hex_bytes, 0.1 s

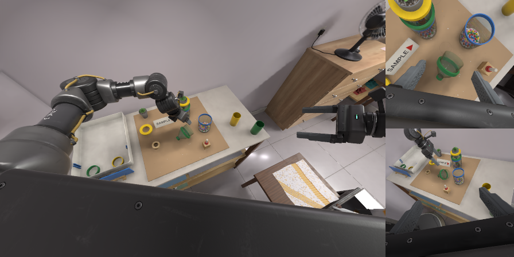R 375 351 252, -70 55 45, 53 -1 85, 110. L -57 577 440, 23 92 32, 79 1 -61, 90. Base. Head 7 57. Camera 1586, 0 84 54, 100 0 0

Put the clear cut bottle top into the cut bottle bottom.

8008008008008008000007FE81E8757E376D8910DF800800800800800
